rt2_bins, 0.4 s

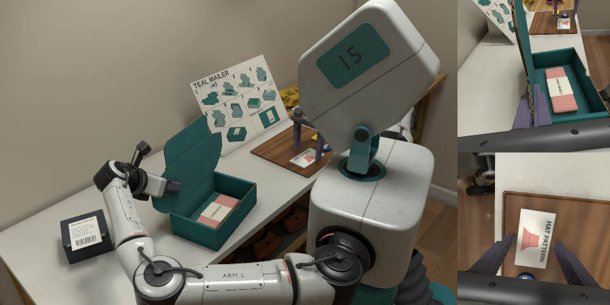R 342 -440 836, 0 1 -100, 96 -29 -1, 85. L 551 65 952, 0 -79 -62, -100 0 0, 3. Base. Camera -58 747 1606, 45 -72 -52, -86 -50 -5

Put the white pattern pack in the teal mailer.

0 128 128 116 127 128 128 98 128 128 128 128 128 128 254 128 128 128
